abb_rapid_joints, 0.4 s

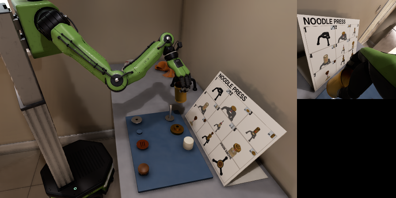R joints 29 42 93 -114 76, 498 -522 212, 8 -4 -100, -6 -100 3, 49, tips 15 12 125, 21 75 125, 3 77 126, -13 71 122. Torso joints 774. Base. Camera -91 -1076 701, 47 66 -58, 82 -58 0
MoveAbsJ [29.5,42.4,92.6,-113.7,76.1], vmax, fine, tool0;
g_MoveTo 48.9;
Set_thumb [14.6,12.4,124.6];
Set_index [20.6,75.4,125.5];
Set_middle [3.4,77.3,125.7];
Set_ring [-12.8,71.3,122.0];
Set_torso [773.7];
Set_base [0.0,0.0,0.0];

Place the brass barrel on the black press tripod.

MoveAbsJ [29.3,42.8,93.1,-114.1,76.1], vmax, fine, tool0;
g_MoveTo 34.0;
Set_thumb [14.9,34.6,121.5];
Set_index [20.2,63.4,123.4];
Set_middle [4.1,69.4,124.3];
Set_ring [-12.6,69.8,121.7];
Set_base [-0.6,0.0,2.1];
